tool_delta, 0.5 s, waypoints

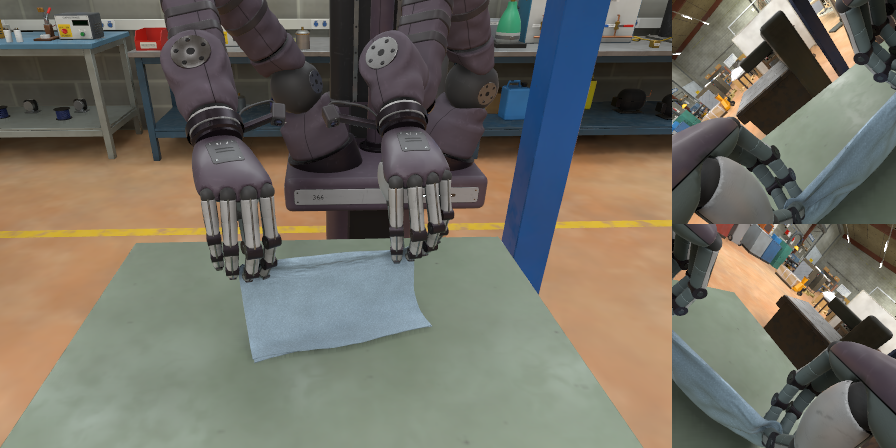R -91 300 461, 6 97 -22, 44 -23 -87, 0, tips 17 31 140, 22 46 142, 4 45 141, -13 43 136, -27 45 121. L 81 307 510, 6 97 -22, -6 23 97, 0, tips 17 -33 139, 22 -47 141, 4 -45 140, -13 -42 136, -28 -45 121. Camera 1290, 0 47 88, 100 0 0

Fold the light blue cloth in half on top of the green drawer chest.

R509452511499500500500t500521493i497487494m501493496r500500500l500501500 L509545507501500500500t500483494i498511495m500505497r500500500
